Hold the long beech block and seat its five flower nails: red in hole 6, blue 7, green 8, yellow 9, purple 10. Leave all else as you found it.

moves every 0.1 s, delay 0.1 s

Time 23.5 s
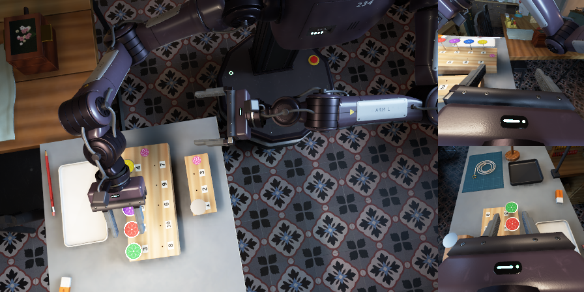C578 R450708244511561422401500486049e444706359 L486710312404529500500500600110e627703321

R501518501e503508506 L477511501500500501500
R501518501500500500500e504510504 L477511502500500502500
R501513502 L477512502
R501506502 L477511501
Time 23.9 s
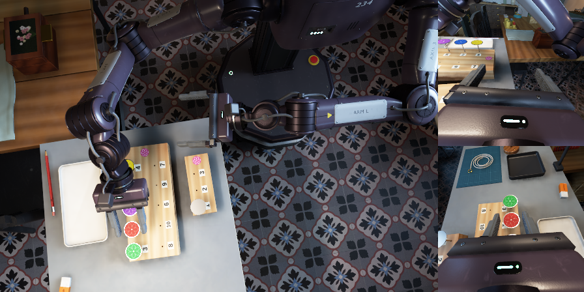C578 R450715244511562422401500487049e445709362 L476715313404527501501500600110e618705322

R501502501 L479510501500500501500
R501500501 L482509501
L490507501
L497505501
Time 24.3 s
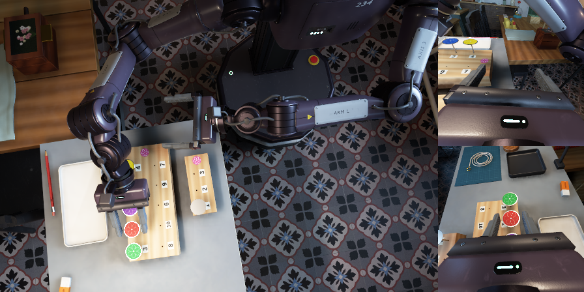C578 R450717244511562422401500487049e445710363 L465721313404526501501500600110e608706324

L500503500
hold
hold
hold
L501501502
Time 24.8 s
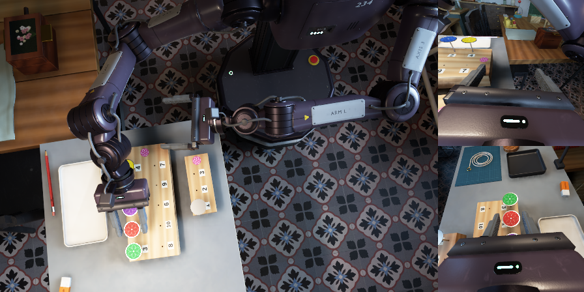C578 R450717244511562422401500487049e445710363 L465722312403526501501500600110e607706324

L501502502
L501503501
L501504501
hold
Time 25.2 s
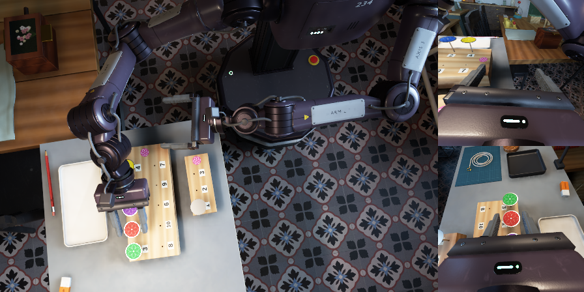C578 R450717244511562422401500487049e445710363 L465723313403525501501501600110e607707324

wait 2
R501499501500500500460 L501504500
R501499501500500500460
R500499500500500500460
hold
R501499501500500500460 L502505501
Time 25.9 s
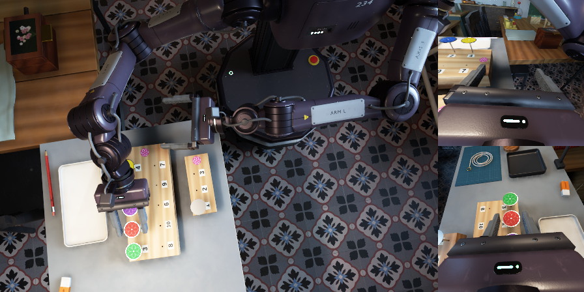C578 R450717244511562422401500487046e445710363 L465723313403525500501501600110e607707324

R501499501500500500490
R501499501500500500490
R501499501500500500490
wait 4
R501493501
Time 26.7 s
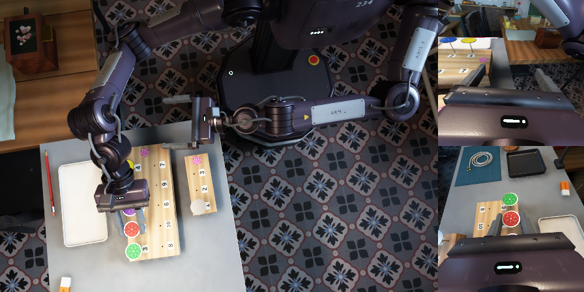C578 R450717244510562422401500487037e445709363 L465723313403525500501502600110e607707324

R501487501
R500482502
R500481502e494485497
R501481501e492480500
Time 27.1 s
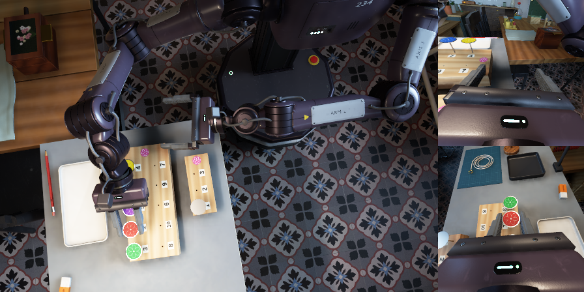C578 R450713244511562422401500487037e444707362 L465723313403525500501502600110e607707324

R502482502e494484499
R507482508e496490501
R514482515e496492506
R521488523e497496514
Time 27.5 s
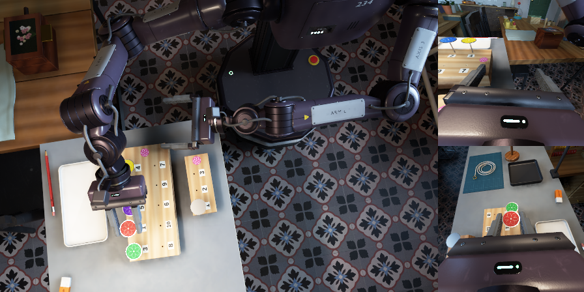C578 R451705246511562422401500487037e442701362 L465723313403525500501502600110e607707324

R527495528e498500520
R524504526e499502522
R518512519e500503521
R510514510e500502517
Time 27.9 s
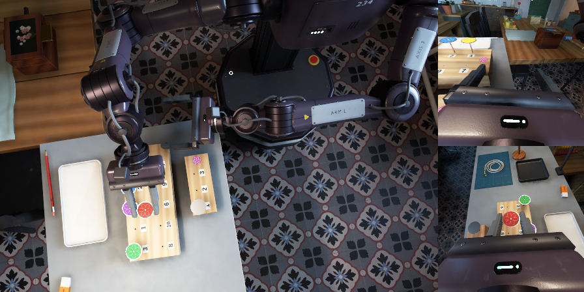C578 R461703256510562422401500487037e441700370 L465723313403525500501502600110e607707324

R503512504e500501512
R500509501
R500504500
R501501501
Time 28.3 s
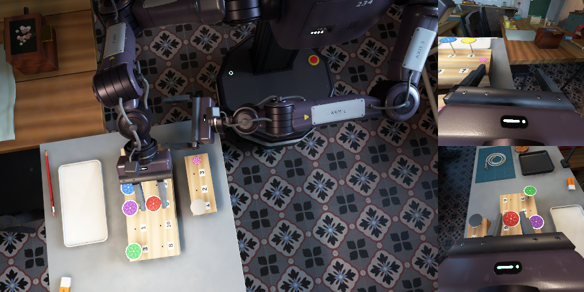C578 R464709259511562422401500487037e441701375 L465723313403525500501502600110e607707324

hold
hold
hold
R500500501
hold
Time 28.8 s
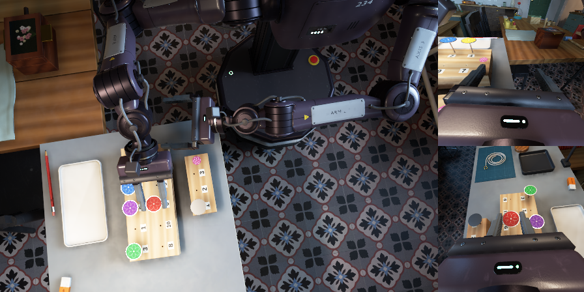C578 R464709259511562422401500487037e441701375 L465723313403525500501502600110e607707324

R500502501
R501504501
R501503501
hold
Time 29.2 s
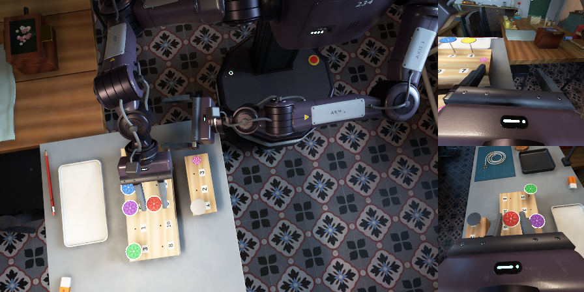C578 R464711259511562422401500487037e441702376 L465723313403525500501502600110e607707324

hold
hold
R500504501
R500510501
R501512501
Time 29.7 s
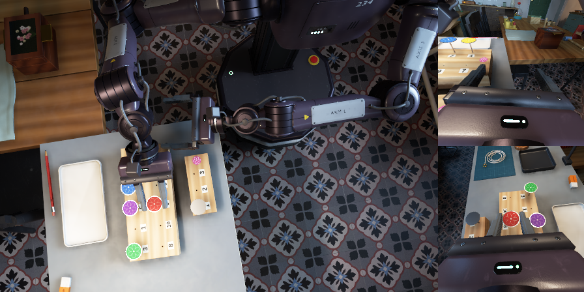C578 R464712259511562422401500487037e442702376 L465723313403525500501502600110e607707324

R501512501
R501510501
R500506501
hold
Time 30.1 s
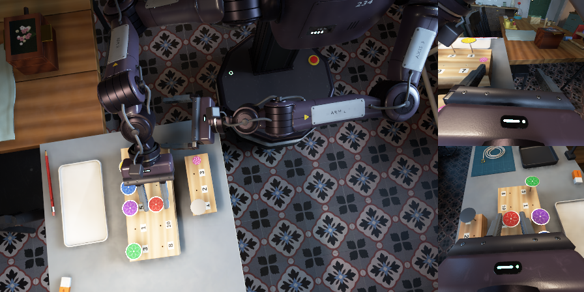C578 R464717259511562422401500487037e443705378 L465723313403525500501502600110e607707324

hold
R500501501500500500512
hold
hold
hold
